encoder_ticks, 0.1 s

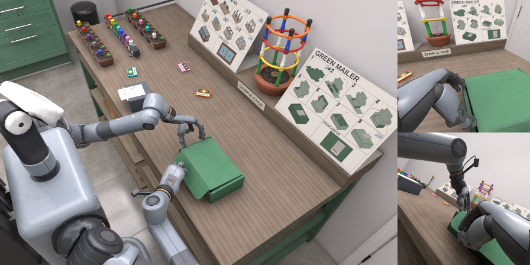R joints 43 55 -92 129 -43 -52 111, 412 53 856, 42 46 -78, 71 37 60, 1, tips 18 39 121, 24 56 123, 6 58 122, -13 40 66. L joints 9 33 -18 128 32 -76 59, 534 132 887, 2 -52 -86, -99 -13 6, 70, tips 16 -3 124, 27 -89 125, 6 -90 125, -13 -40 67. Torso joints 589. Base. Camera 144 -531 1819, 35 56 -75, 86 -51 2
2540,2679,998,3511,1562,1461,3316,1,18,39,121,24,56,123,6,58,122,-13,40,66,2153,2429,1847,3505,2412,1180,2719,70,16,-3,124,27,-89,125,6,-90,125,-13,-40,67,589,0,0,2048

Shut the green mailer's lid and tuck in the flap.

2505,2661,1017,3444,1437,1484,3390,0,19,52,117,24,49,121,6,52,121,-13,40,63,2143,2427,1838,3496,2394,1202,2710,55,10,-13,123,28,-90,125,6,-91,125,-13,-40,67,588,0,0,2048
